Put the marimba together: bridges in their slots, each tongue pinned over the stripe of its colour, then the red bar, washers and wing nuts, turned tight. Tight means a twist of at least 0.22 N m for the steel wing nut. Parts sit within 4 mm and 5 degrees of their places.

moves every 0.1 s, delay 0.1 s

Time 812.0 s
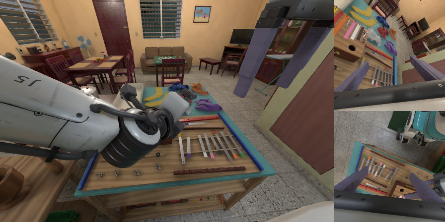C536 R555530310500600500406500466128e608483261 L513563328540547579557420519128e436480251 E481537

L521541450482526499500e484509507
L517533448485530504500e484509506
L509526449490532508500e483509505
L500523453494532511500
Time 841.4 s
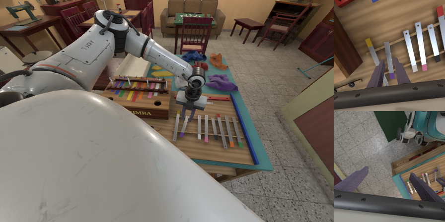C551 R598525222500600500425500566128e580478152 L527630337500600500594500466029e459529344 E542552

L500499500500500500500
L501501500
L500511500
L499522500
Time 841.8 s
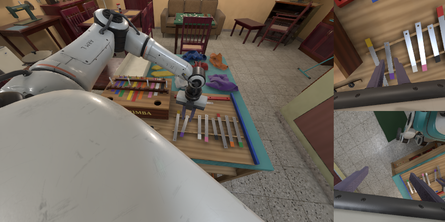C551 R598524222500600500425500566128e580478152 L527630337500600500594500466029e460528344 E542552

L499526500
L500523500
L500513500
hold
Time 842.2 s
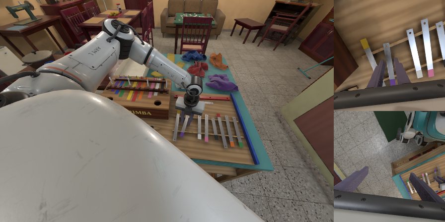C551 R598524222500600500425500566128e580478152 L526640337500600499594500466029e462533344 E542552

hold
L500500500500499500471
hold
hold
hold
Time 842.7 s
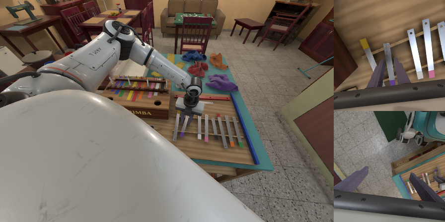C551 R598524222500600500425500566128e580478152 L526640337500600500594500467023e462534344 E542552

hold
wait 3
L499489501
L497477502
L490467506500499500500
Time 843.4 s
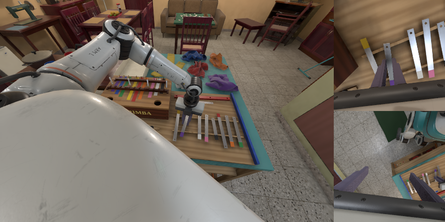C551 R598524222500600500425500566128e580478152 L526638337500600500594500467017e461533344 E542552

L481461511
L474459516500498500500
L469461518500497500500e461480496
L468462519500497501500e461483494
